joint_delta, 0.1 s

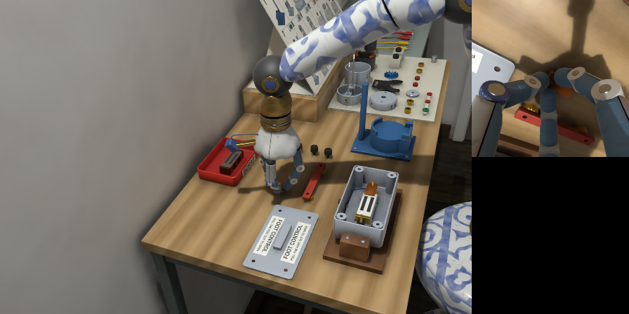R joints -2 23 8 99 -4 58 101, 514 70 27, 0 0 -100, 2 -100 0, 10, tips 0 -10 147, 13 6 148, -13 5 148. Torso joints 415. Base. Camera 235 748 638, 39 -71 -59, -90 -42 -10

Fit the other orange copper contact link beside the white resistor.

R500496500495501510499490t500500500i492499497m508499497 B500500500
